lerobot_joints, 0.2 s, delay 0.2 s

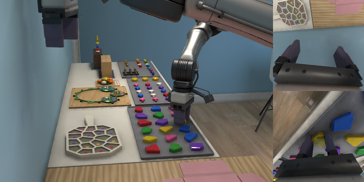R joints 85 61 -118 133 -116 69 -83, 337 -265 872, 0 0 -100, 34 94 0, 35. L joints 111 21 -97 70 108 -97 48, 614 120 1211, 0 0 -100, 0 100 0, 94. Torso joints 431. Base. Camera 333 907 1345, 13 -94 -31, -99 -14 0
{"right_j1.pos": 84.9, "right_j2.pos": 61.2, "right_j3.pos": -118.1, "right_j4.pos": 132.8, "right_j5.pos": -115.5, "right_j6.pos": 68.6, "right_j7.pos": -83.0, "right_grip.pos": 37, "left_j1.pos": 111.0, "left_j2.pos": 21.1, "left_j3.pos": -97.5, "left_j4.pos": 69.6, "left_j5.pos": 108.3, "left_j6.pos": -97.1, "left_j7.pos": 48.3, "left_grip.pos": 100, "t1.pos": 431.1, "forward.pos": 0.0, "left.pos": 0.0, "turn_left.pos": 0.0}

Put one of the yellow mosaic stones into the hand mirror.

{"right_j1.pos": 85.7, "right_j2.pos": 61.6, "right_j3.pos": -117.7, "right_j4.pos": 133.5, "right_j5.pos": -114.6, "right_j6.pos": 69.4, "right_j7.pos": -83.2, "right_grip.pos": 27, "left_j1.pos": 111.0, "left_j2.pos": 21.1, "left_j3.pos": -97.5, "left_j4.pos": 69.5, "left_j5.pos": 108.3, "left_j6.pos": -97.0, "left_j7.pos": 48.3, "left_grip.pos": 100, "t1.pos": 431.1, "forward.pos": 0.0, "left.pos": -0.2, "turn_left.pos": 0.0}
